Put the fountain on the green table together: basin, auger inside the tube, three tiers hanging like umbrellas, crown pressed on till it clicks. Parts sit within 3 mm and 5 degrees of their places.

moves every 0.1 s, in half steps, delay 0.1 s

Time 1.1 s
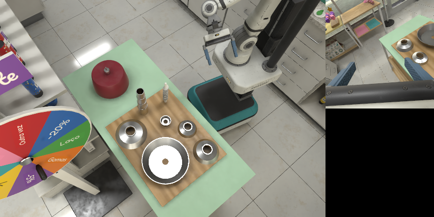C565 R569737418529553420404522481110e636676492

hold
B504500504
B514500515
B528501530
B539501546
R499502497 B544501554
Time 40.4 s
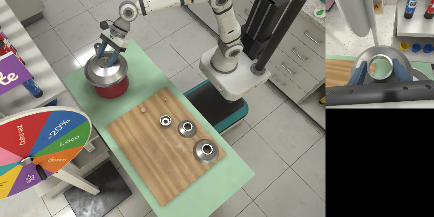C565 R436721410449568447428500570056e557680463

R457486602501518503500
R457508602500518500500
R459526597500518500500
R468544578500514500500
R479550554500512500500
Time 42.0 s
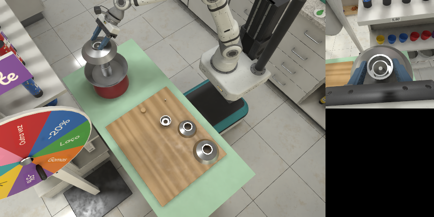C565 R423734440440568458443500582056e551682470

R502566501
R502570501
R500572500
R500566500
R500550500
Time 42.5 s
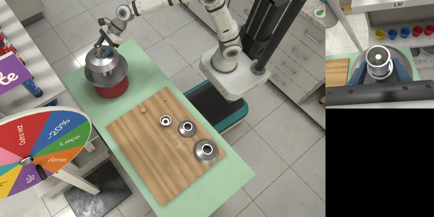C565 R423751440439567458443500582056e549684470

R502534501
R502532501
R502540501
R500554500
R500556500
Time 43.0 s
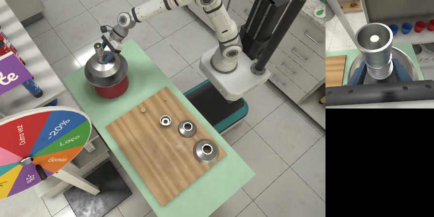C565 R424762440439567458443500582056e545685470

R500546500
R500530500
R502512501
hold
hold
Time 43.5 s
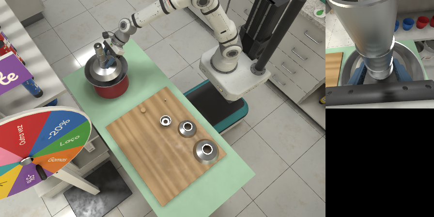C565 R424770440439567458443500582056e542687469

hold
R500500500500500500519
hold
hold
hold
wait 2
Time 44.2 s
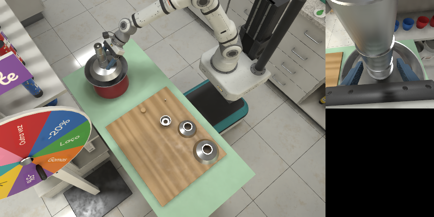C565 R424770440439567458443500582075e542687469

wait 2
R516484509
R531470518500502500500
R550468512
R566480496500498500500
R585496475501492498500
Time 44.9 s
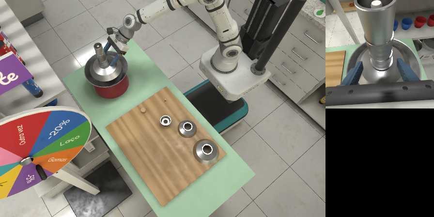C565 R431766442439567458444500583075e548684470

R602502461501488498500
R609508449501486498500
R608514443501484498503
R605518440501482498500
R604518437501480498500
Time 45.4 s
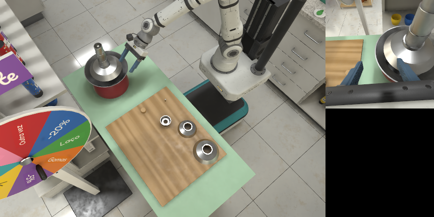C565 R456767431444568452435499576076e565677469

R603518432501478498500
R602520429501476498500
R600522428502476497500
R599522427502474497500
R598520424501472498500
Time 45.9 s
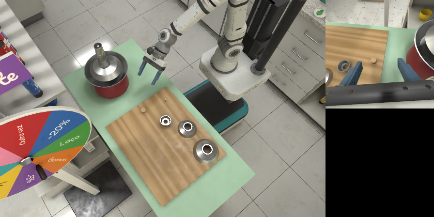C565 R482772414455569444422499562078e578674468

R596522423501472498500
R595522421501470498500
R593524420501470498500
R593524417501468498500
R591524416501468498503
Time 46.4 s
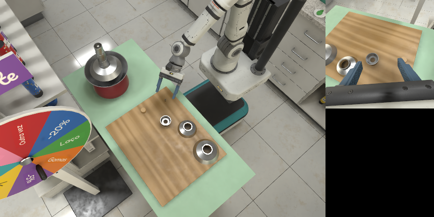C565 R508778393472571435408499539078e584674466

R589524415501468498500
R588526414501470498500
R587526411501470498500
R585528410501470498500
R582528411501470498500
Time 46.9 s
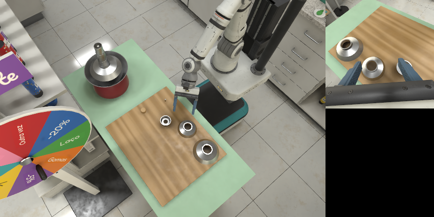C565 R528784374488572432401499517081e581674461

R579528409501472498500
R577530408501474498500
R574532406500474500500
R567534409500476500500
R559536416500480500500
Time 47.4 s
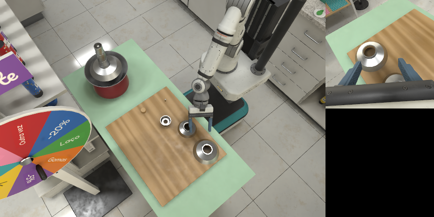C565 R547792352504573432400500494081e577678446

R543534435501486498500
R526528455
R510514478500496500500
R502506492
hold
